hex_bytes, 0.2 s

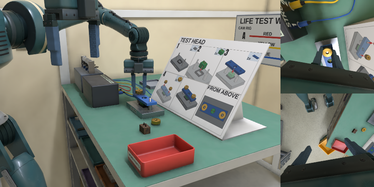R -136 70 525, 0 100 0, 46 0 89, 110. L -6 259 913, 0 100 0, 100 0 -4, 28. Base. Camera 1178, 0 29 96, 100 1 0

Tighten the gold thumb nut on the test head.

8008008008008008000007FE80B803806803DA7FFF800800800
